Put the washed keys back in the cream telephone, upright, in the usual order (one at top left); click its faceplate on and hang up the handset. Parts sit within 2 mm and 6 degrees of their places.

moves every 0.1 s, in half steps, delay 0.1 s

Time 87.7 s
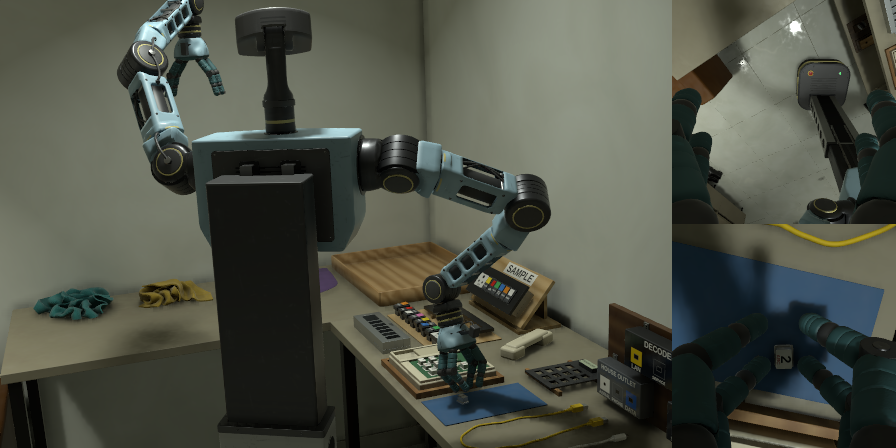C514 R562702680519593468414500449021t519481631i519518631m481519631r481481631e592596662 L407537784500600500598500479112t519566631i519434631m481434631r481566631e390519719

R497536499
R498536501t500506500i500495500m500495500r500505500
R497526499
Ri500495500m500495500r500505500
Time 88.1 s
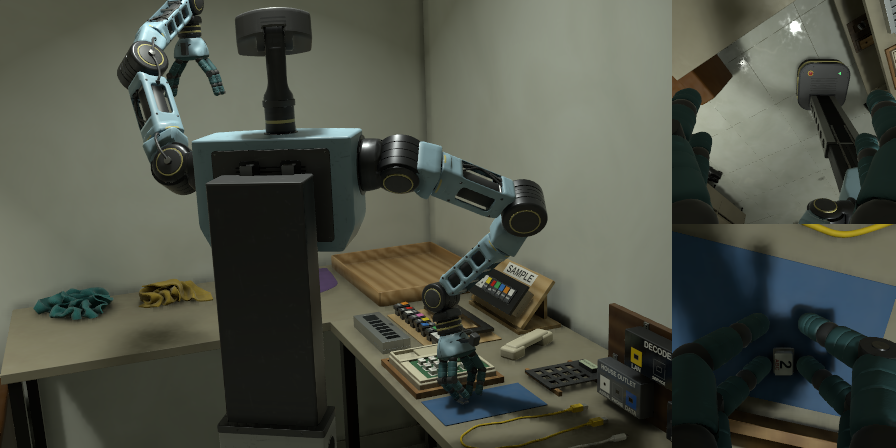C514 R562707680520593468415500447014t519485631i519516631m481516631r481484631e590600664 L407538784500600500598500479112t519566631i519434631m481434631r481566631e390519719

Rt500503499i500495499m500495499r500505499
Rt500505498i500491497m500491497r500509497
Rt500501500i500499500m500498500r500502500
R499496498t500499501r500502500
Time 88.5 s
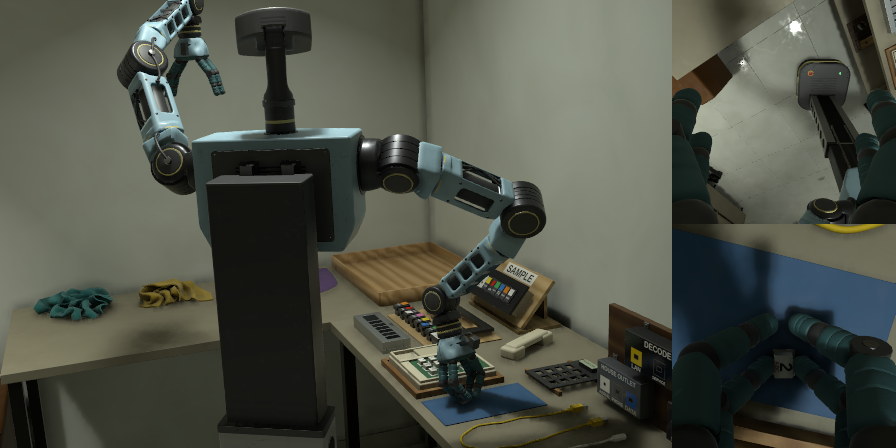C514 R562708680520593469415500447004t519489630i519509630m481513631r481486631e590600664 L407537784500600500598500479112t519566631i519434631m481434631r481566631e390519719

R499482498r500503500
R500466500500504500500m500498499
R499444507499524498500m500497499r500504499
R496432517499550494500
